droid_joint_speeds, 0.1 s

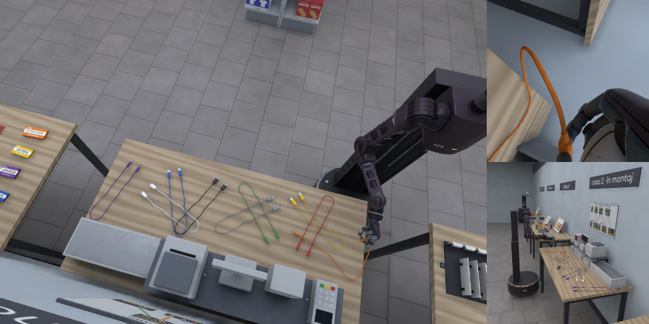R joints -5 16 -22 96 -45 -28 -11, 488 -173 901, 68 -60 -42, 66 75 0, 2, tips 14 27 91, 17 47 93, 5 38 52, -9 37 46, -19 36 42. Torso joints 831. Base. Camera 865 -716 2210, -43 -5 -90, -24 97 6

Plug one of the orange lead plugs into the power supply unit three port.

[0.00, 0.01, 0.01, 0.00, 0.01, 0.01, 0.01, 1.00, 0.000, 0.000, 0.000, 0.000, 0.000, 0.000, 0.000, 0.000, 0.000, 0.000, 0.000, 0.000, 0.000, 0.000, 0.000, 0.000, 0.000, -0.074, 0.00]
